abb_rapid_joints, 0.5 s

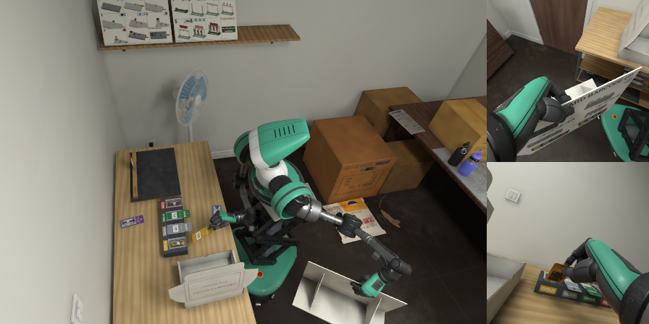R joints 12 5 -69 115 -87 -80 85, 408 60 136, 87 0 -49, 47 -30 83, 0, tips 15 43 124, 17 53 125, 7 44 69, -10 41 61, -22 40 55. L joints -60 33 111 82 102 -115 -15, -16 625 228, 4 -56 -83, -83 -47 28, 0, tips 15 -40 124, 20 -53 126, 4 -52 125, -13 -50 121, -27 -47 108. Torso joints 226. Base. Camera 771 893 1553, -37 -60 -71, -88 46 7
T_ROB_R: MoveAbsJ [11.9,5.5,-68.9,114.9,-87.1,-79.8,84.8], vmax, fine, tool0;
T_ROB_R: g_MoveTo 0.0;
T_ROB_R: Set_thumb [15.4,43.2,124.1];
T_ROB_R: Set_index [17.1,53.1,125.2];
T_ROB_R: Set_middle [6.6,44.1,68.5];
T_ROB_R: Set_ring [-10.0,40.7,61.2];
T_ROB_R: Set_little [-21.8,39.6,55.4];
T_ROB_L: MoveAbsJ [-59.8,32.6,111.4,82.3,101.7,-114.5,-14.5], vmax, fine, tool0;
T_ROB_L: g_MoveTo 0.0;
T_ROB_L: Set_thumb [14.5,-39.9,124.2];
T_ROB_L: Set_index [19.6,-52.6,125.9];
T_ROB_L: Set_middle [4.2,-52.2,125.0];
T_ROB_L: Set_ring [-12.8,-50.2,121.4];
T_ROB_L: Set_little [-27.3,-47.0,108.1];
Set_torso [226.1];
Set_base [0.0,0.0,0.0];

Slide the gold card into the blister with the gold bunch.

T_ROB_R: MoveAbsJ [12.7,4.7,-67.7,116.3,-85.9,-79.0,82.5], vmax, fine, tool0;
T_ROB_R: Set_thumb [16.1,48.3,123.2];
T_ROB_R: Set_index [17.6,49.0,123.8];
T_ROB_R: Set_middle [6.6,44.1,69.1];
T_ROB_R: Set_ring [-10.1,40.9,61.4];
T_ROB_R: Set_little [-21.4,39.6,55.7];
T_ROB_L: MoveAbsJ [-59.9,32.6,111.5,82.4,101.7,-114.6,-14.4], vmax, fine, tool0;
T_ROB_L: Set_thumb [18.0,-66.7,111.8];
T_ROB_L: Set_index [19.1,-31.9,116.3];
T_ROB_L: Set_middle [4.6,-49.8,124.0];
T_ROB_L: Set_ring [-12.2,-49.2,120.5];
T_ROB_L: Set_little [-28.3,-46.0,108.1];
